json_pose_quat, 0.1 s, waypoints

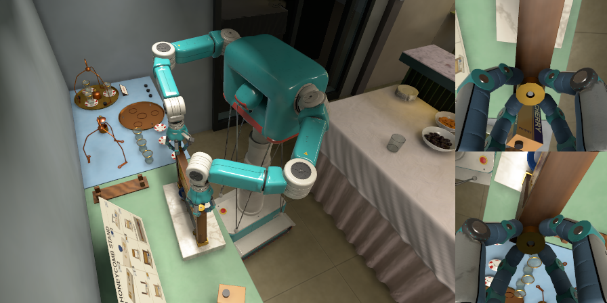R 447 -16 290, 0 0 -100, 84 -55 0, 25, tips 0 -20 122, 20 0 123, 0 18 123, -19 0 123. L 512 284 289, 0 0 -100, -77 -63 0, 25, tips 0 19 123, 19 0 123, 0 -20 123, -19 0 123. Base. Camera 784 794 1160, -41 -57 -71, -83 55 4
{"right": {"position": [0.447, -0.016, 0.290], "rotation": [0.001, 0.880, 0.475, 0.000], "gripper": 0.025, "thumb": [0.000, -0.020, 0.122], "index": [0.020, 0.000, 0.123], "middle": [0.000, 0.018, 0.123], "ring": [-0.019, 0.000, 0.123]}, "left": {"position": [0.512, 0.284, 0.289], "rotation": [0.001, -0.904, 0.428, 0.001], "gripper": 0.025, "thumb": [0.000, 0.019, 0.123], "index": [0.019, 0.000, 0.123], "middle": [0.000, -0.020, 0.123], "ring": [-0.019, 0.000, 0.123]}, "base": [0.000, 0.000, 0.000]}

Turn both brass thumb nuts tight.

{"right": {"position": [0.446, -0.016, 0.289], "rotation": [0.003, 0.880, 0.474, -0.001], "gripper": 0.038, "thumb": [0.000, -0.027, 0.123], "index": [0.027, 0.000, 0.123], "middle": [0.000, 0.026, 0.123], "ring": [-0.026, 0.000, 0.123]}, "left": {"position": [0.513, 0.285, 0.288], "rotation": [0.001, -0.903, 0.430, 0.002], "gripper": 0.039, "thumb": [0.000, 0.027, 0.123], "index": [0.027, 0.000, 0.122], "middle": [0.000, -0.027, 0.122], "ring": [-0.027, 0.000, 0.122]}, "base": [0.000, 0.000, -0.001]}
